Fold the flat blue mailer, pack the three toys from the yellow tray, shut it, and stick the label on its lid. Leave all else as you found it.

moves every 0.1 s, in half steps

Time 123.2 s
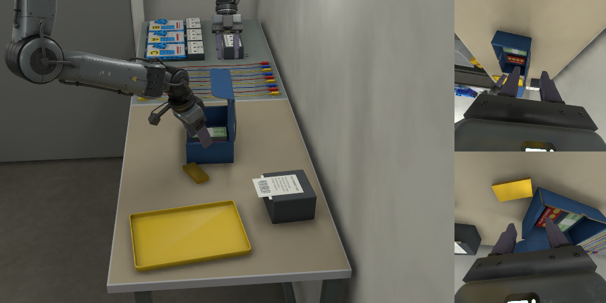C534 R481703575530593520443501582060e400614513 L500676651503584446600501507042e440584721

R496500481500440502500
R494500480500440502500
R494498482502440500500
R494498480502440500500
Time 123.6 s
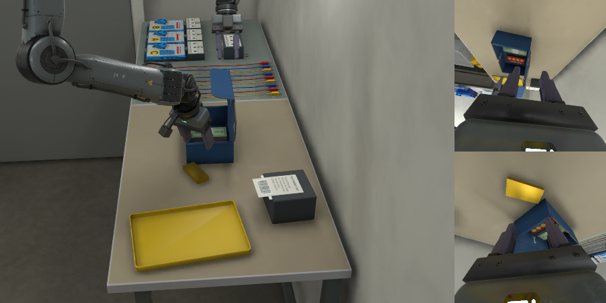C534 R479703571516593533410501543060e408611505 L500676650503584445600501507042e440584721

R494500478500440502500
R494500478500440502500
R494500480500440502500
R494502478500440500500
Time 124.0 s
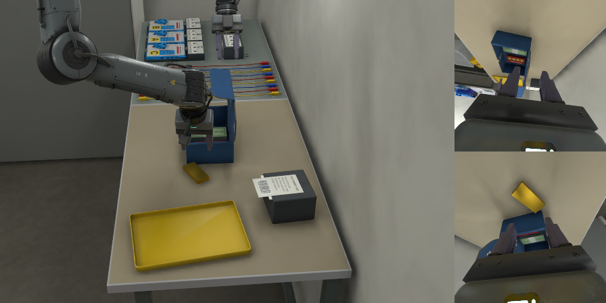C534 R478703566500593536400500498060e421609501 L500676650503584446600501507042e440584721

R498504479500440500500
R500508480500440502500
R503514486500440502500
R506516491500444500500
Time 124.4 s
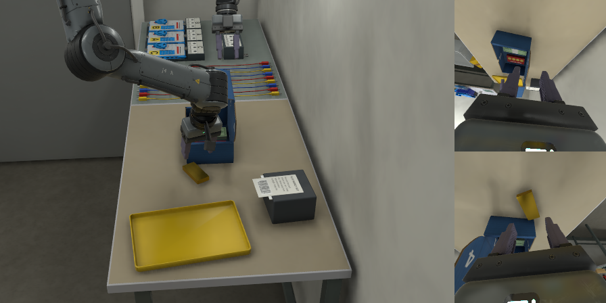C534 R478705562485593533409500458060e434606502 L500676650503584446600501507042e440584721

R505510497500466500500
hold
hold
R498500500
